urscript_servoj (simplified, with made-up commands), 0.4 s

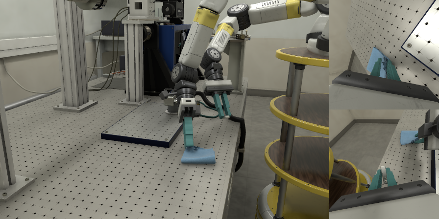R joints 17 94 52 93 -49 36 -75, 464 215 47, -35 60 -72, 87 50 0, 17. L joints 9 76 -13 83 -60 44 62, 552 444 6, -23 62 -75, 26 -71 -66, 20. Camera 371 1317 395, 28 -92 -29, -96 -29 1
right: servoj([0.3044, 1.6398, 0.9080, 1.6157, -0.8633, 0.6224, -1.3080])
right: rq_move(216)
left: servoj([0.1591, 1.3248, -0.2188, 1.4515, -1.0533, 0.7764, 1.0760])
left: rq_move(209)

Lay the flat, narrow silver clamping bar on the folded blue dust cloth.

right: rq_move(255)
left: servoj([0.2349, 1.1898, -0.1586, 1.5711, -1.0526, 0.6428, 0.9862])
left: rq_move(204)
